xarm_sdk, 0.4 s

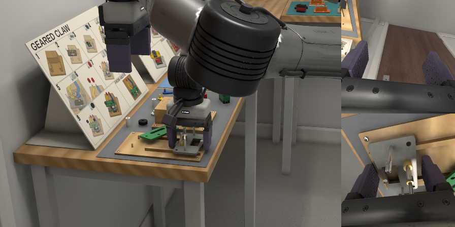R 470 17 22, 0 0 -100, 100 -1 0, 74. L 499 292 315, 0 0 -100, 0 100 0, 94. Camera 148 1203 605, 27 -88 -38, -96 -28 -4
right.set_servo_cartesian([469.9, 16.9, 22.1, -179.9, 0.0, 89.5])
right.set_gripper_position(669)
left.set_servo_cartesian([499.1, 291.6, 314.8, -180.0, 0.0, -180.0])
left.set_gripper_position(850)

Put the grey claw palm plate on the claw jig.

right.set_servo_cartesian([470.0, 17.6, 21.8, -180.2, -0.3, 89.9])
right.set_gripper_position(307)
left.set_servo_cartesian([499.0, 291.6, 314.7, -180.0, 0.0, -180.0])
